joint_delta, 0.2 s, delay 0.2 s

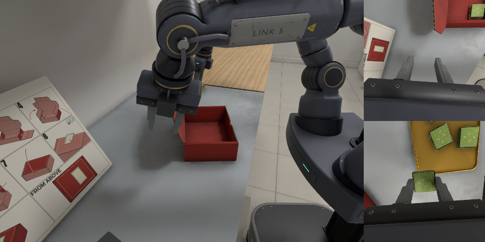R joints -5 25 -17 90 -18 54 20, 518 -328 84, 16 -7 -98, -37 -93 0, 42. L joints -17 36 -27 58 15 78 -101, 606 205 204, 19 -30 -94, -98 2 -21, 42. Torso joints 441. Base. Camera 550 616 468, 4 -85 -53, -100 -3 -2

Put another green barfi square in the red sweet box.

R309485456565457545885498 B500500500
